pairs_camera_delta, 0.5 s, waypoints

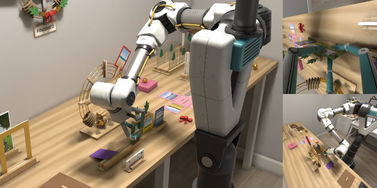R -18 134 1631, 35 45 82, -82 58 3, 30, tips 0 -22 199, 18 11 200, -18 11 199. Base. Camera 938, 2 -89 -46

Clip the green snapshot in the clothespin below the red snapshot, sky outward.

position x=-2 y=+4 z=+5 grip=-19 thumb thumb_x=+0 thumb_y=+10 thumb_z=+0 index index_x=-10 index_y=-6 index_z=+0 middle middle_x=+8 middle_y=-4 middle_z=+0 | base forward=+0 left=+0 turn_left=+0.0
